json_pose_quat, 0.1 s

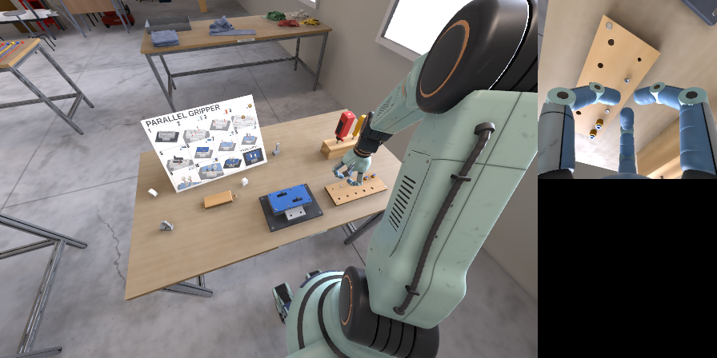R 340 -242 74, 0 2 -100, 100 0 0, 19, tips 0 -18 133, 16 8 133, -15 8 133. Base. Camera 41 186 658, 55 -19 -81, -32 -95 0
{"arm": {"position": [0.340, -0.242, 0.074], "rotation": [0.007, -0.707, -0.707, -0.005], "gripper": 0.019, "thumb": [0.000, -0.018, 0.133], "index": [0.016, 0.008, 0.133], "middle": [-0.015, 0.008, 0.133]}, "base": [0.000, 0.000, 0.000]}

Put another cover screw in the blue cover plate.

{"arm": {"position": [0.341, -0.244, 0.053], "rotation": [0.004, -0.707, -0.707, -0.003], "gripper": 0.020, "index": [0.016, 0.009, 0.133], "middle": [-0.016, 0.008, 0.132]}}
